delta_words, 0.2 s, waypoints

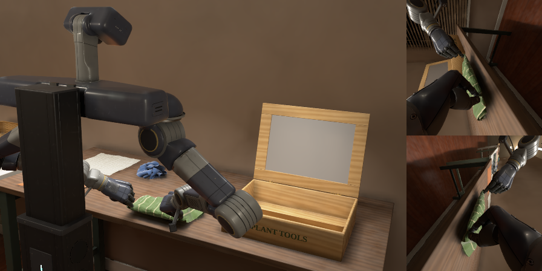R -76 664 1394, 32 70 64, -89 0 45, 0, tips 14 38 125, 17 51 126, 7 45 62, -10 43 56, -22 42 51. L -266 666 1491, 32 69 65, -89 0 45, 0, tips 15 -40 125, 16 -53 126, 6 -46 62, -10 -43 56, -22 -42 51. Base. Camera 1538, 1 25 97, 100 -2 0

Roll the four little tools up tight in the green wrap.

R right 0 tipaway 0t502512496i502487495m500500501r500500500l500500500 L right 0 tipaway 0t500488496i502513496m500501501r499500500l500500500 B500500500
